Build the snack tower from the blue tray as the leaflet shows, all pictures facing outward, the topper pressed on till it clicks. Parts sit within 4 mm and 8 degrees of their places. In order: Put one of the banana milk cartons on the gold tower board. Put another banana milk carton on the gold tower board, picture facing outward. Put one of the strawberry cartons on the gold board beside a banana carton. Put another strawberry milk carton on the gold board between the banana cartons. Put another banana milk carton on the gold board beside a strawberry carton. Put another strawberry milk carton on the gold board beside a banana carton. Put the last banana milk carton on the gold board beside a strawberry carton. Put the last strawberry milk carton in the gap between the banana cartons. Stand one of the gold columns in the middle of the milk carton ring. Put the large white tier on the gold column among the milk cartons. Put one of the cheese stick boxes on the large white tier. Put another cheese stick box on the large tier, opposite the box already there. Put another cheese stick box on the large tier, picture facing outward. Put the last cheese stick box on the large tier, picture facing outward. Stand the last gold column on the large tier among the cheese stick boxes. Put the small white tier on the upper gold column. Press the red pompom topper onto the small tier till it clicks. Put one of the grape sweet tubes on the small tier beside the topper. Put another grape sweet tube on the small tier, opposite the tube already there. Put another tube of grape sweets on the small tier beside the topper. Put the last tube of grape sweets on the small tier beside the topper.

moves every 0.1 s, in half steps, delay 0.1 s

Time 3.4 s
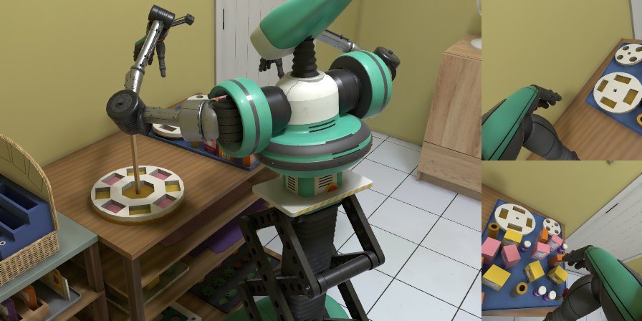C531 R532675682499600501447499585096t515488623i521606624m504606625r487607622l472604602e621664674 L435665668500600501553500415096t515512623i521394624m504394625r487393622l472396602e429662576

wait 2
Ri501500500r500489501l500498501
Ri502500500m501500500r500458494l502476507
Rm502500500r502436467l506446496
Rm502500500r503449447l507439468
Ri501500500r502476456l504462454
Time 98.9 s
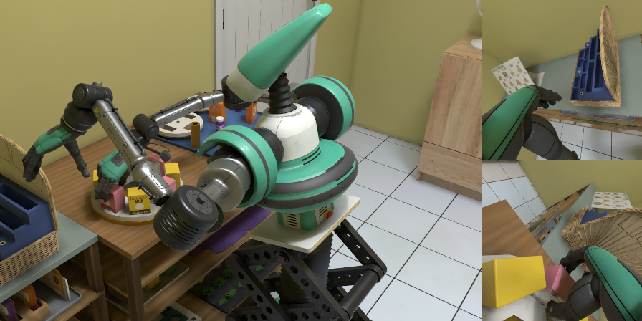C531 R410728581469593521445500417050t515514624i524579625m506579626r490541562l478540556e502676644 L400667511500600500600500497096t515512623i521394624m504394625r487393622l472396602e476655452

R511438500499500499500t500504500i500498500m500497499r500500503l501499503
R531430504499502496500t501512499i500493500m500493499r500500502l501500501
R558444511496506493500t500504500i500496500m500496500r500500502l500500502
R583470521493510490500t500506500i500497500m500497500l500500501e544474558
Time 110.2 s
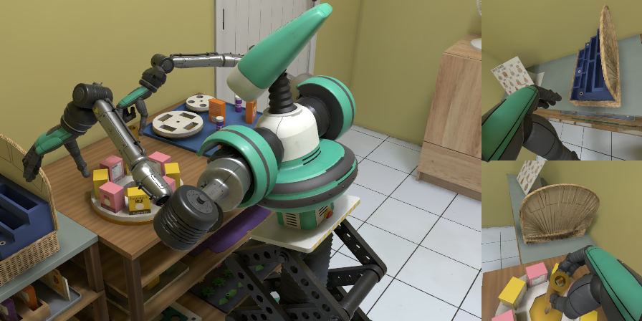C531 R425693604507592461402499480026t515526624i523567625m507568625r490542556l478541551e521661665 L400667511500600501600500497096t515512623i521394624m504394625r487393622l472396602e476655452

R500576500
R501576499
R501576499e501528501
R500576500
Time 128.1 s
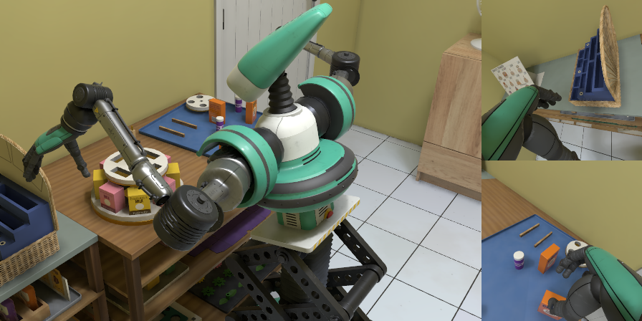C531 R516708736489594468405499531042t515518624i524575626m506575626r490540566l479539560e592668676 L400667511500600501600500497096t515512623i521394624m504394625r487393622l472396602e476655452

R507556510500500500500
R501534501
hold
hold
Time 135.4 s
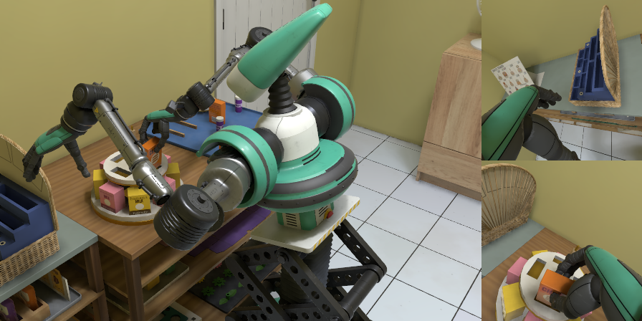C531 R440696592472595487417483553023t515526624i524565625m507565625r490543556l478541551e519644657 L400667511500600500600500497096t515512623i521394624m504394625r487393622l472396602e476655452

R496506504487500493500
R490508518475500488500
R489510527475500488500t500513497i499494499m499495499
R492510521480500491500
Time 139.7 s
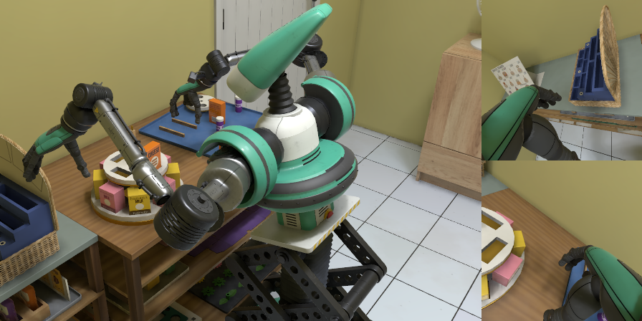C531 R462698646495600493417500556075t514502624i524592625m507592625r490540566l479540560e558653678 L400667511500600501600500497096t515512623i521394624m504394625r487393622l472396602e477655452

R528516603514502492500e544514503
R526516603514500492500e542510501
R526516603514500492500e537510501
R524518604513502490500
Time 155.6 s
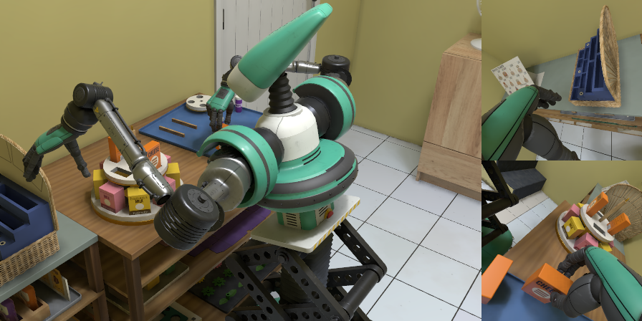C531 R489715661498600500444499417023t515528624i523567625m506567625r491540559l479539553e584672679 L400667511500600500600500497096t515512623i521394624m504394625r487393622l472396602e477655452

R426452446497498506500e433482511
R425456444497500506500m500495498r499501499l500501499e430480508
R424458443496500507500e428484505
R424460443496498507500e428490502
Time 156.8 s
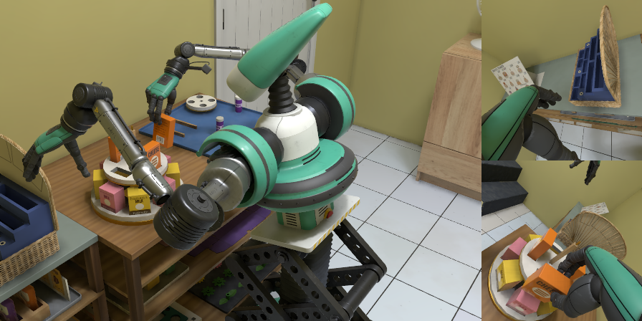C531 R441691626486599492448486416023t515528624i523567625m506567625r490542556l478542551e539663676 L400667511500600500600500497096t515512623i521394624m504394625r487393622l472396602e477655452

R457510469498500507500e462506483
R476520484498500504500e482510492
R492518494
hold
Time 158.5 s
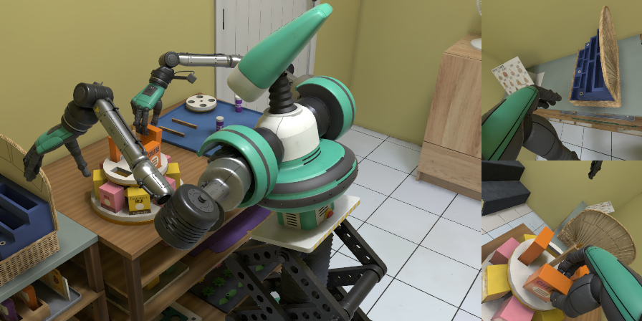C531 R433697620491599495449491414023t515528624i523567625m506566625r490542556l478542551e526664669 L400667511500600500600500497096t515512623i521394624m504394625r487393622l472396602e477655452

R492510494506502492500
R500506497503506497500
R504502499
hold
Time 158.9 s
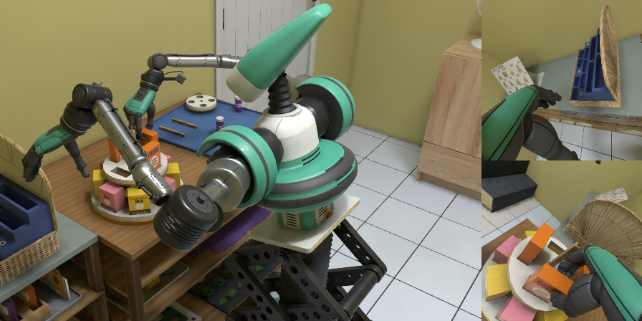C531 R431700618500600500447500415023t515528624i523567625m506567625r490542556l478542551e520662664 L400667511500600500600500497096t515512623i521394624m504394625r487393622l472396602e476655452

hold
hold
hold
hold
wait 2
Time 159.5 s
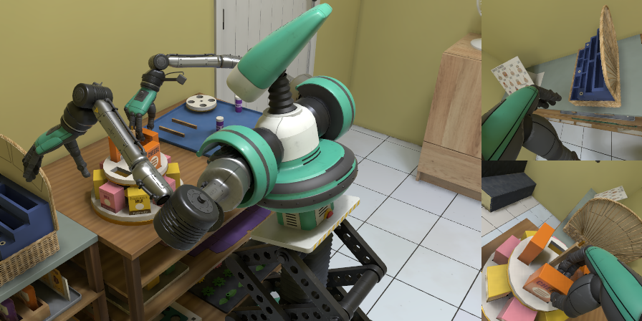C531 R431700618500600500446500416023t515528624i523567625m506567625r490542556l478542551e520662665 L400667511500600500600500497096t515512623i521394624m504394625r487393622l472396602e476655452

Rt499511497i500495499r500501499
hold
hold
Rt500505499i500498500m500497500
Rt501500500i499500500m500499500r500499500
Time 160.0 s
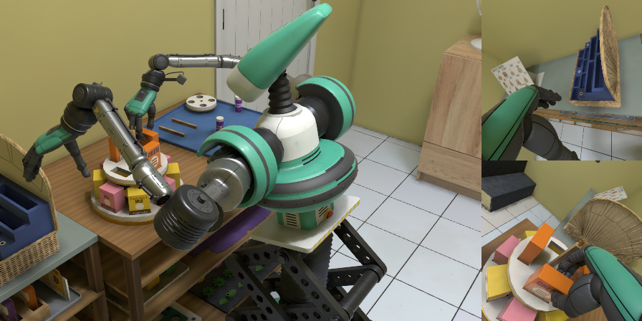C531 R431700618500600500446500416023t514528624i524567625m506567625r490543556l478542551e521662665 L400667511500600500600500497096t515512623i521394624m504394625r487393622l472396602e476655452

Rt500499500i500501500m500501500
Rt500498500i500502500m500502500
Rt500498500i500502500m500502500
Rt500498500i500503500m500503500
Rt500497500i500501500r500500501l500500501
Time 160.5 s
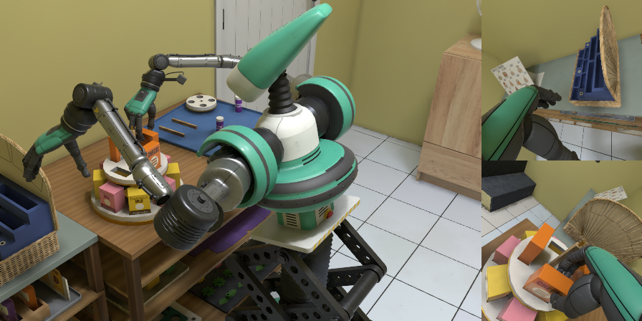C531 R431700618500600500446500416028t514526624i523569625m506569625r490542556l478542551e521662665 L400667511500600500600500497096t515512623i521394624m504394625r487393622l472396602e476655452

Ri500501500r500499502l500499501
Rt501498500m500501500r500499505l501498505
Rt501498500i500501500l500499503
R501484499t501495500i500504500m500504500r499501505l501499506e501488499
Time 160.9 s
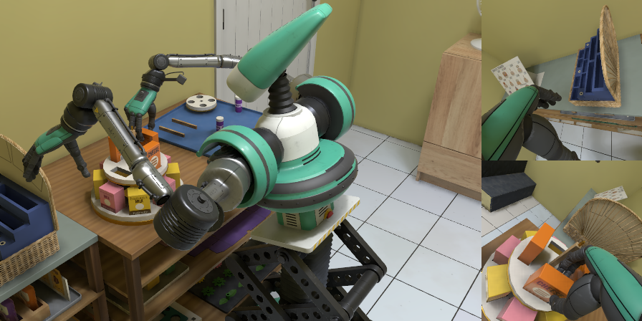C531 R431700618500600500446500416033t515523624i523571625m506571625r490541559l478540554e521662665 L400667511500600500600500497096t515512623i521394624m504394625r487393622l472396602e476655452

R501460499r500499505e502478496
R513442505t500495500i500505500m500505500r500499505e508472500
R535436514500498500500t500491500i500509500m500509500l500500502e527474513
R560450526t500487500i500514500m500513500e552484531
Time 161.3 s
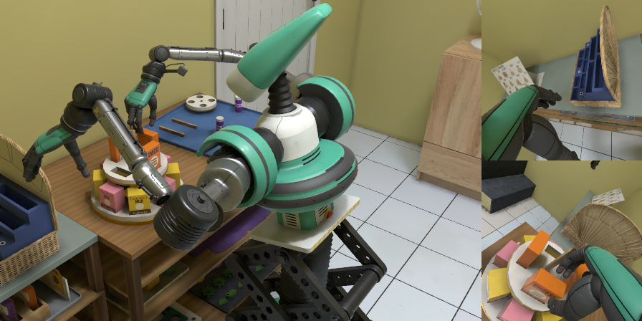C531 R433692619500600500446500416043t515518624i523576625m506576625r490540565l479540558e521658664 L400667511500600501600500497096t515512623i521394624m504394625r487393622l472396602e476655452

R583476535500496500500t500485500i500515500m500515500l500499501e571496543
R595502542500496500500m500510500e588510549
R598520542499496499500e592516545
R598532539499496499500e591522538
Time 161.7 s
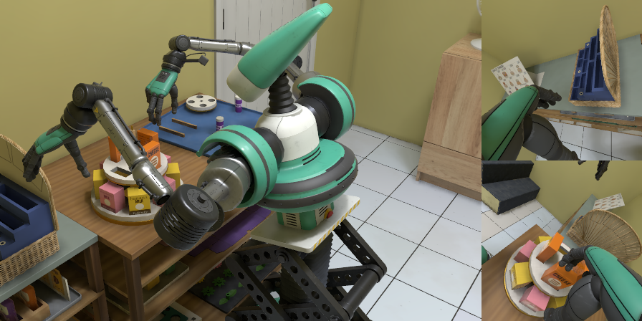C531 R449688626499600500449500414074t515502624i523592625m506592625r490540566l479539560e535657673 L400667511500600501600500497096t515512623i521394624m504394625r487393622l472396602e477655452

R597534538499494499500e595524531
R597534541
R597532541501496499500
R598534539501496499500
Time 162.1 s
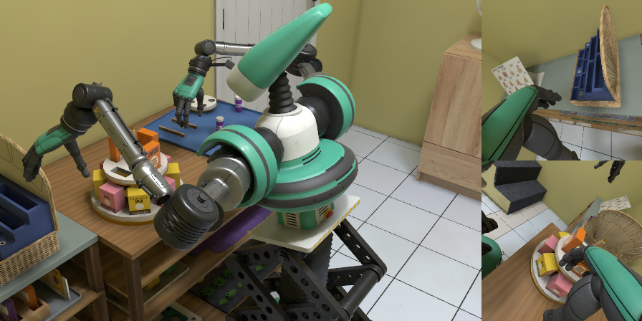C531 R469695634499600500451499413076t515501624i523592625m506592625r490540566l479539560e555662679 L400667511500600501600500497096t515512623i521394624m504394625r487393622l472396602e477655452

R598534539500494497500
R597536541499494499500
R595536539
R595538539501496499500
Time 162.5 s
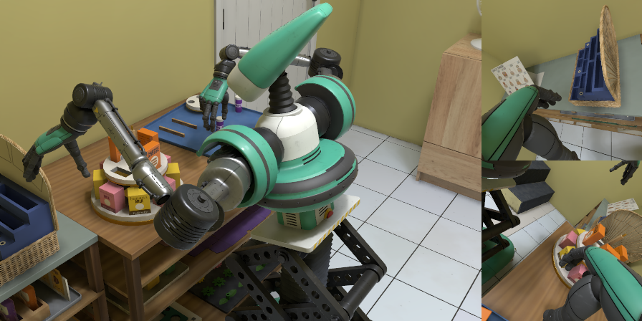C531 R488702643498600500454499411076t515501624i523592625m506592625r490540566l479539560e575667680 L400667511500600501600500497096t515512623i521394624m504394625r487393622l472396602e477655452

R595540539500496497500
R590542536500494497500
R581546533
R563550526
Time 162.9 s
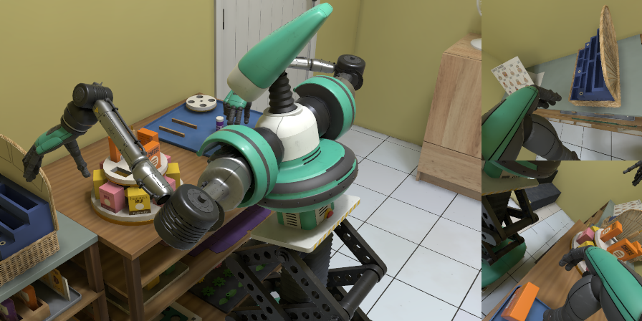C531 R507710651499600501457500410076t515501624i523592625m506592625r490540566l479539560e595671675 L400667511500600501600500497096t515512623i521394624m504394625r487393622l472396602e477655452

R538550517500498500500
R515538507
R504520502
R500506500
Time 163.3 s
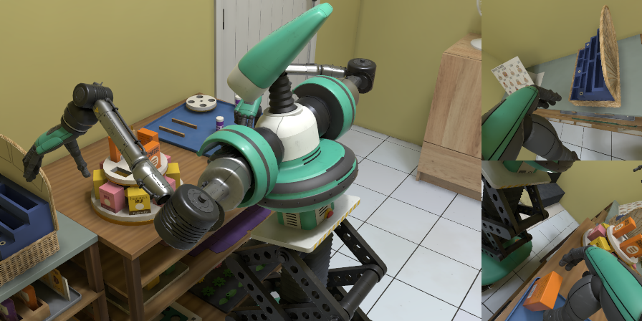C531 R514719654499600501458500409076t515501624i523592625m506592625r490540566l479539560e604672670 L400667511500600501600500497096t515512623i521394624m504394625r487393622l472396602e477655452

hold
hold
R500494500 L500496500
R500484500e500488500 L501484499e504484499
R500472500e501472499 L503470497501500501500e509464495
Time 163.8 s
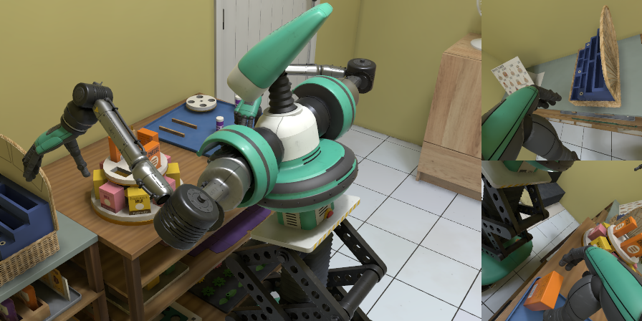C531 R514719654499600501458500409076t515501624i523592625m506592625r490540566l479539560e604672670 L400667511500600500600500497096t515512623i521394624m504394625r487393622l472396602e476655452

R501458499501500501500e502458496 L503456497e509448492
R503448497e502454496 L503448497e503446494
R501446499e500458497 L501448499e496450496
R499452501e500460497 L500454500e497454494
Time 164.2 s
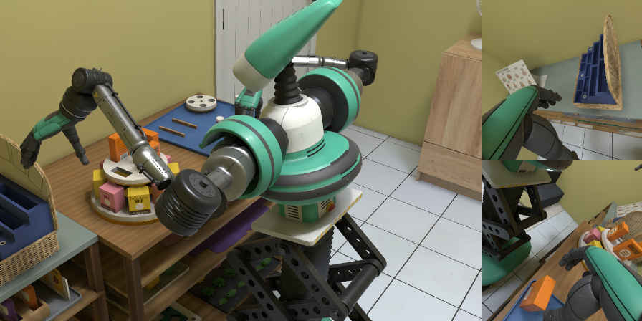C531 R514709653498600501458500409076t515501624i523592625m506592625r490540566l479539560e605665669 L401657510499600501600501497096t515512623i521394624m504394625r487393622l472396602e478646451

R500456500e500460497 L499456501e497454494
R500456500e500458497 L500456500e499454496
R500460500e500462497 L501458499e499458496
R500462500e500466497 L500462500e499460496
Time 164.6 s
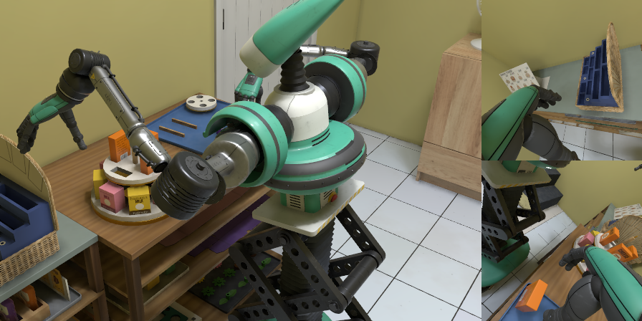C531 R514700653498600501458500409076t515501624i523592625m506592625r490540566l479539560e604656669 L400648510500600501600500497096t515512623i521394624m504394625r487393622l472396602e477636451

R500464500e500466497 L499464501e499460496
R500462500e500466497 L499462501e497460497
R500464500e500466497 L500462500e497460497
R501460501e497466497 L500460500e497460497
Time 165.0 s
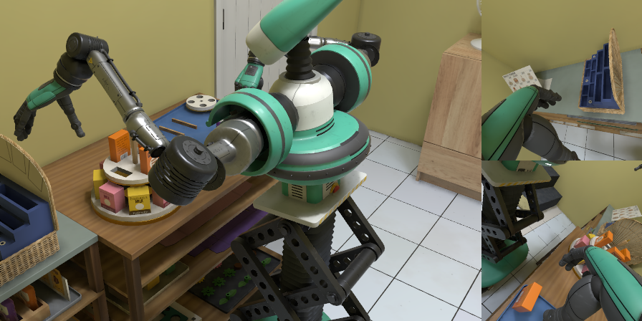C531 R514692654498600501458500409076t515501624i523592625m506592625r490540566l479539560e604649668 L400640510500600501600500497096t515512623i521394624m504394625r487393622l472396602e476628450

R500460500e497466497 L499462501e497460497
R500460500e497468497 L499460501e496460498
R500462500e497470497 L499460501e496458498
R499464501e497470497 L500464503e499456499
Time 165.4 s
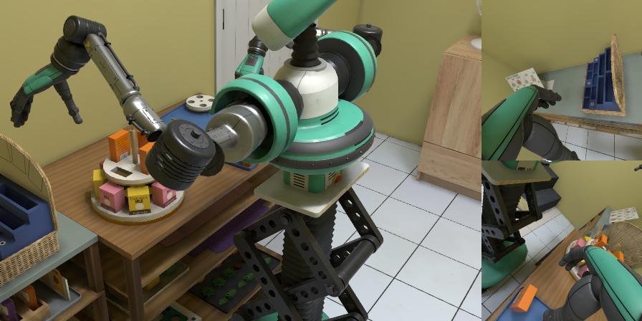C531 R514684654498600501458500409076t515501624i523592625m506592625r490540566l479539560e604642668 L400632510500600501600500497096t515512623i521394624m504394625r487393622l472396602e475620450

R500472500499500499500e497474497 L500474503e503456497
R500486500e496488498 L499486501e503468497
Re499500499
L500500500499500499500
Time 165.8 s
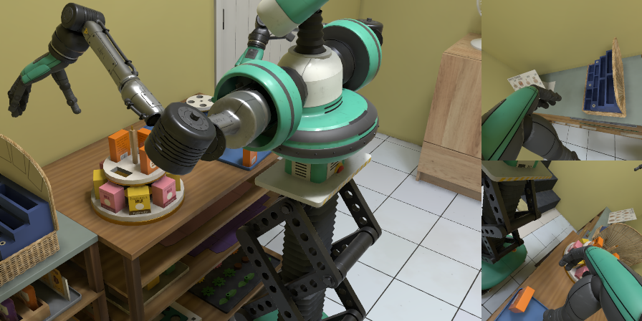C531 R514679654499600500458500409076t515501624i523592625m506592625r490540566l479539560e603637667 L400627511500600501600500497096t515512623i521394624m504394625r487393622l472396602e476611449

hold
L500496500500500500500
hold
B500499503
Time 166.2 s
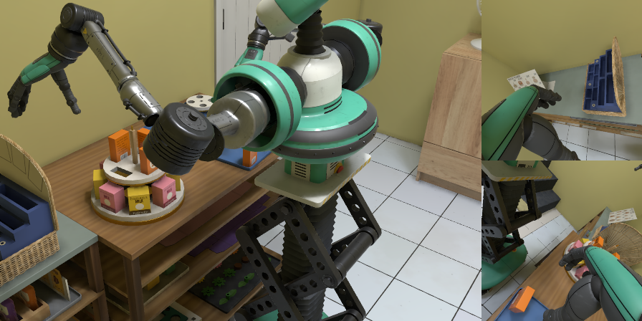C531 R514679654499600500458500409076t515501624i523592625m506592625r490540566l479539560e603638667 L400627511500600501600500497096t515512623i521394624m504394625r487393622l472396602e475612449

B498498510
B497496521
B495493531
B494490542
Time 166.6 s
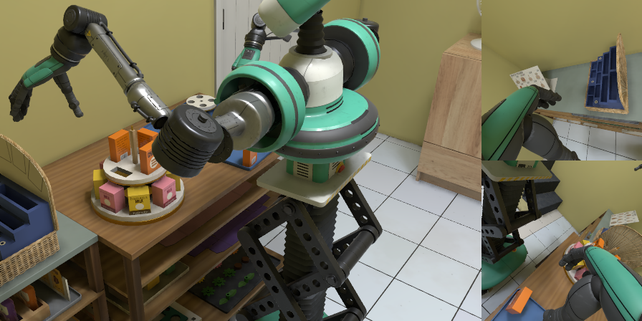C531 R511679653499600500461500408076t515501624i523592625m506592625r490540566l479539560e601638669 L403627505500600501600500501096t515512623i521394624m504394625r487393622l472396602e479612447

B492488552
B491487561
B490485568
B490483574
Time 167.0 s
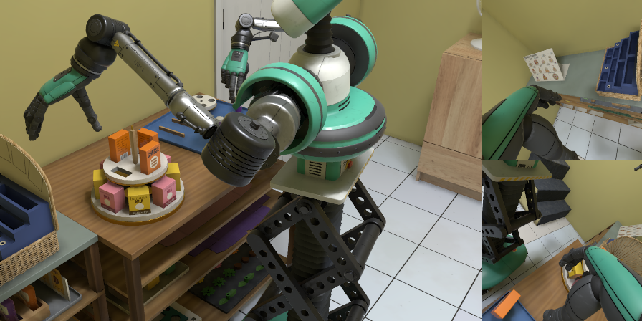C531 R502679648499600500476500403076t515501624i523592625m506592625r490540566l479539560e589638677 L418627486500600501599500517096t515512623i521394624m504394625r487393622l472396602e500612441

B489482579
B488482582
B488481584
B488480584
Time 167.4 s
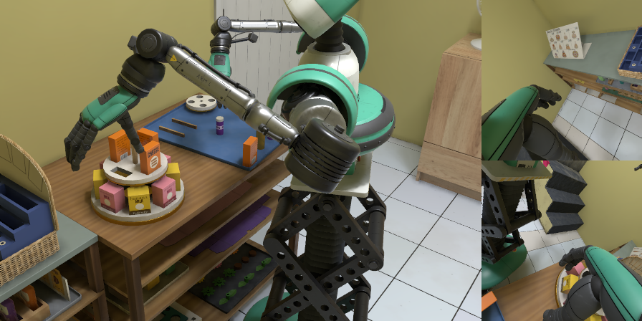C531 R489679639499600500498500400076t515501624i523592625m506592625r490540566l479539560e569638687 L444627462500600501592500539096t515512623i521394624m504394625r487393622l472396602e533612436

B489481583
B489482580
B490483575
B490485568
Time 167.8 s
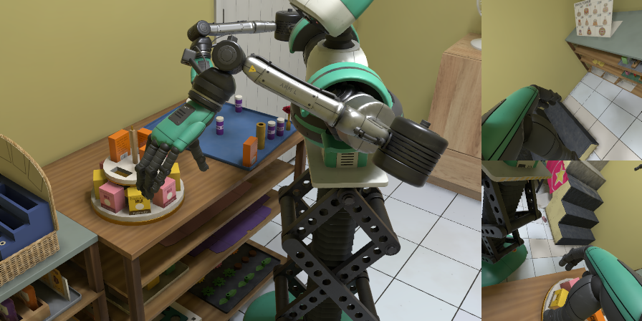C531 R479679627499600500522500402076t515501624i523592625m506592625r490540566l479539560e544638692 L476627444500600501581500559096t515512623i521394624m504394625r487393622l472396602e569612440

B491486561
B492488553
B493490544
B495493533
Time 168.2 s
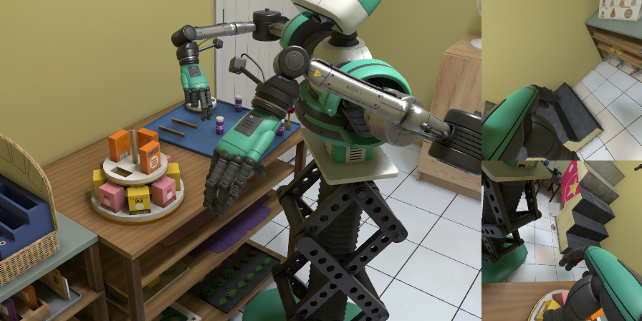C531 R474679617499600499538500407076t515501624i523592625m506592625r490540566l479539560e526638692 L501627436499600501570500572096t515512623i521394624m504394625r487393622l472396602e595612449

B497495522
B499498510
hold
hold
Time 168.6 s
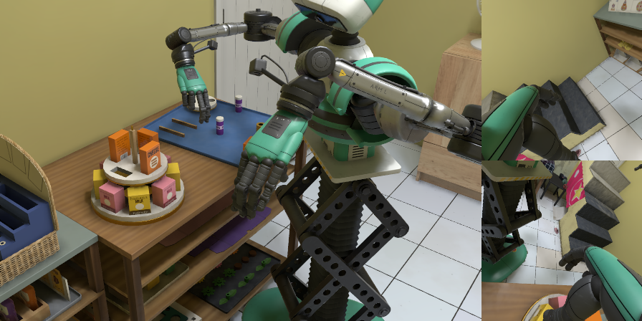C531 R472679614499600499543500410076t515501624i523592625m506592625r490540566l479539560e519638691 L510627435499600500566500575096t515512623i521394624m504394625r487393622l472396602e605612453

hold
hold
R512516513500508497500
R523532525503514494500
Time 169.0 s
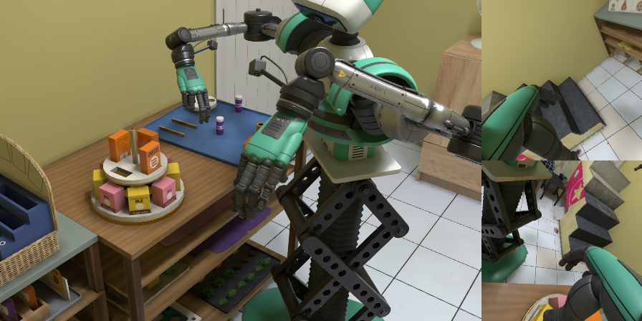C531 R472679613499600499542500409076t515501624i523592625m506592625r490540566l479539560e519638691 L510627434500600500566500575096t515512623i521394624m504394625r487393622l472396602e605612453

R536542535503522492500
R543542539503526492500
R547544547503530489500
R550542549502532487500
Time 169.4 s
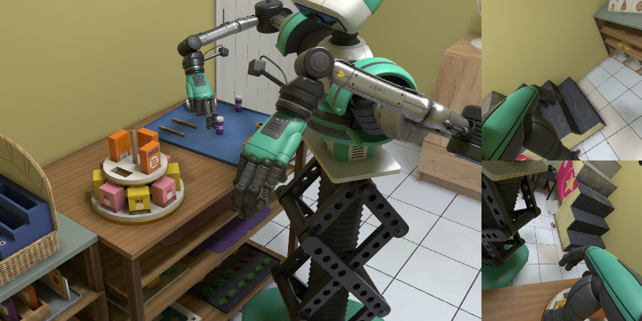C531 R480688621505600501527500404076t515501624i523592625m506592625r490540566l479539560e529631696 L509627434500600501566500575096t515512623i521394624m504394625r487393622l472396602e605612453

R551540551502532487500
R552538552502532487500
R552536552502532487500
R551536554499532487500
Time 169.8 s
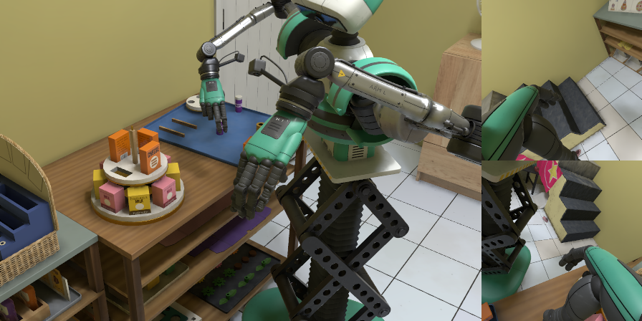C531 R491697632514599500504500400076t515501624i523592625m506592625r490540566l479539560e541618698 L509627434500600501566500575096t515512623i521394624m504394625r487393622l472396602e605612453

R550536552499532487500
R552538552499532487500
R552542552499532487500
R551544554496532487500
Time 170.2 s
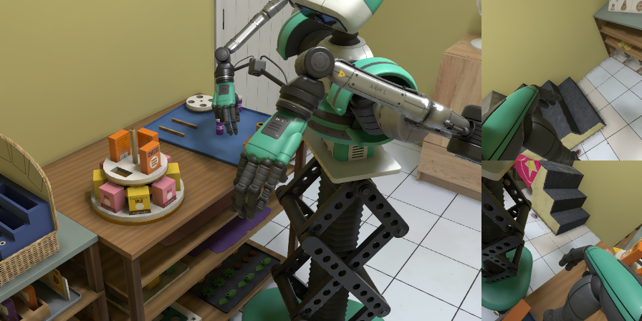C531 R501705642523597495481499402076t515501624i523592625m506592625r490540566l479539560e551609697 L509627434500600501566500575096t515512623i521394624m504394625r487393622l472396602e605612453

R547544549496530487500
R543546545497526489500
R532546533499520493500
R522542523499514496500
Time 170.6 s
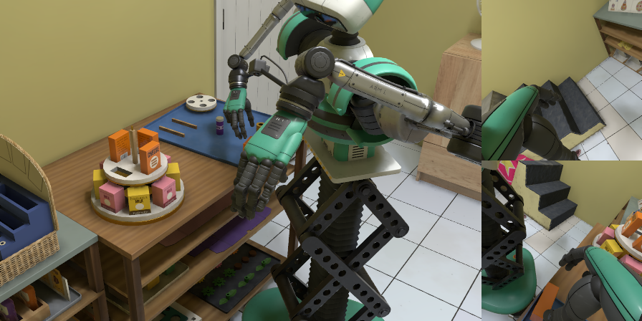C531 R511714652529595487461499408076t515501624i523592625m506592625r490540566l479539560e556607697 L509627434500600501566500575096t515512623i521394624m504394625r487393622l472396602e605612453

R511526509
hold
R500500500
hold
hold
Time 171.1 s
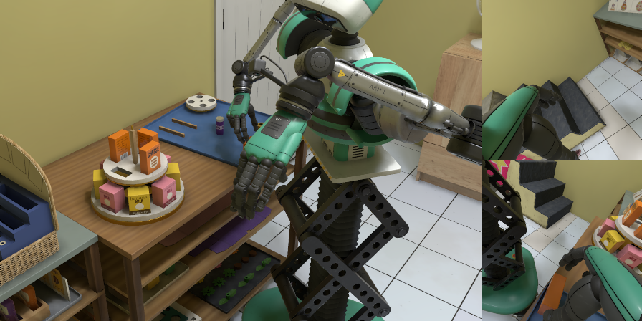C531 R513719654530594485457499410076t515501624i523592625m506592625r490540566l479539560e555609697 L509627434500600500566500575096t515512623i521394624m504394625r487393622l472396602e605612453

hold
hold
R497500500
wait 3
R501520499
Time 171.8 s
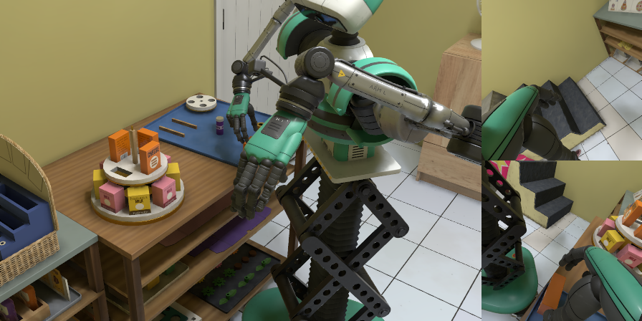C531 R513719654530594485457499410076t515501624i523592625m506592625r490540566l479539560e555609697 L509627434500600500566500575096t515512623i521394624m504394625r487393622l472396602e605612453

R503540497
R501546499
R499536499
R499522499
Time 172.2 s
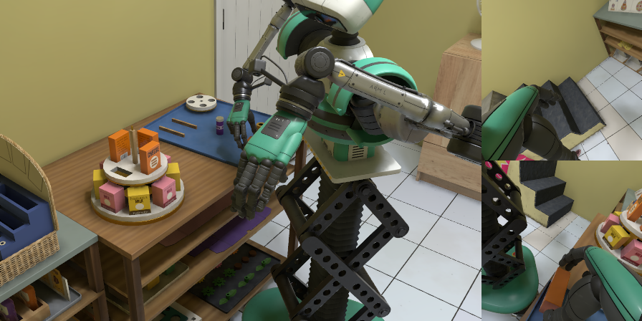C531 R513726654530594485457499410076t515501624i523592625m506592625r490540566l479539560e552613698 L509627434500600500566500575096t515512623i521394624m504394625r487393622l472396602e605612453

hold
hold
hold
Rt500504500i500497500m500497500
